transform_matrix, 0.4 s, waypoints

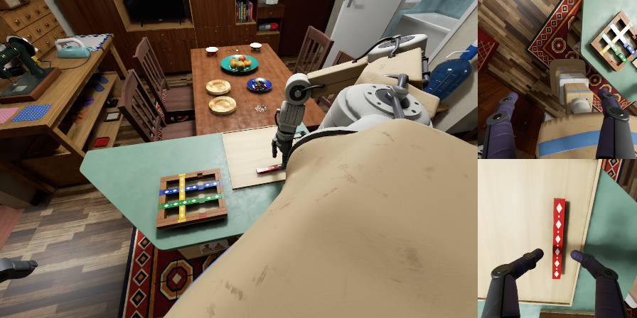R 175 -505 67, 0 0 -100, -76 66 0, 44, tips 0 -31 145, 0 29 146. L 274 134 397, 0 0 -100, 0 -100 0, 126, tips 0 75 146, 0 -74 147. Base. Head -55 52. Camera 59 -64 626, 35 -51 -79, -82 -57 0
right matrix: -0.655 -0.755 -0.001 0.175 -0.755 0.655 0.000 -0.505 0.001 0.001 -1.000 0.067; gripper: 0.044; thumb: 0.000 -0.031 0.145; index: 0.000 0.029 0.146
left matrix: 1.000 0.001 -0.002 0.274 0.001 -1.000 0.002 0.134 -0.002 -0.002 -1.000 0.397; gripper: 0.126; thumb: 0.000 0.075 0.146; index: 0.000 -0.074 0.147
base: 0.000 0.000 0.000
head: -0.960 0.903

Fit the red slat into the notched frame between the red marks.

right matrix: -0.658 -0.753 0.006 0.175 -0.753 0.658 -0.001 -0.506 -0.003 -0.005 -1.000 0.032; gripper: 0.030; thumb: 0.000 -0.024 0.145; index: 0.000 0.021 0.146
left matrix: 1.000 0.001 -0.001 0.274 0.001 -1.000 0.001 0.134 -0.001 -0.001 -1.000 0.397
head: -0.957 0.903
